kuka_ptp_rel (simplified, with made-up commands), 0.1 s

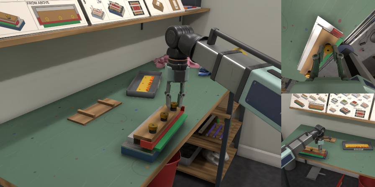R joints 26 103 74 74 0 -103 -155, 581 -264 95, 0 0 -100, -79 -62 0, 27. Torso joints 495. Base. Camera 235 565 469, 47 -81 -36, -86 -51 3

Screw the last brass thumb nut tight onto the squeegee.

PTP_REL {A1 -0.01, A2 0.00, A3 0.0, A4 0.0, A5 -0.02, A6 0.02, A7 12.57}
GRIP(20.9)
